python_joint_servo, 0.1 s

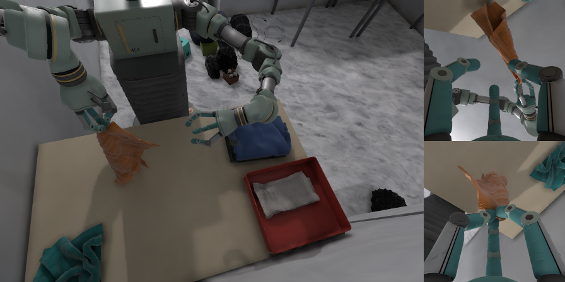R joints 135 23 -113 80 -92 108 -83, 534 -139 398, 17 0 -99, 14 -99 3, 0, tips 0 -5 143, 10 4 146, -7 2 147. L joints 82 44 -73 78 -60 82 -5, 552 106 275, -9 -92 -38, 99 -11 3, 50, tips 0 33 147, 29 -17 147, -28 -16 146. Torso joints 308. Base. Camera 887 47 897, -41 16 -90, 26 96 5
right.servo_j([2.355, 0.404, -1.978, 1.393, -1.603, 1.886, -1.453])
right.gripper.move(0.000)
right.move_thumb(0.000, -0.005, 0.143)
right.move_index(0.010, 0.004, 0.146)
right.move_middle(-0.007, 0.002, 0.147)
left.servo_j([1.436, 0.764, -1.278, 1.368, -1.042, 1.429, -0.081])
left.gripper.move(0.050)
left.move_thumb(0.000, 0.033, 0.147)
left.move_index(0.029, -0.017, 0.147)
left.move_middle(-0.028, -0.016, 0.146)
torso.move(0.308)
base.move(0.000, 0.000, 0.000)

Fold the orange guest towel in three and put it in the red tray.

right.servo_j([2.413, 0.325, -1.977, 1.270, -1.582, 1.967, -1.673])
right.gripper.move(0.028)
right.move_thumb(0.000, 0.014, 0.130)
right.move_index(-0.021, -0.012, 0.120)
right.move_middle(0.024, -0.014, 0.118)
left.servo_j([1.395, 0.754, -1.248, 1.334, -0.991, 1.464, -0.144])
left.move_index(0.028, -0.016, 0.147)
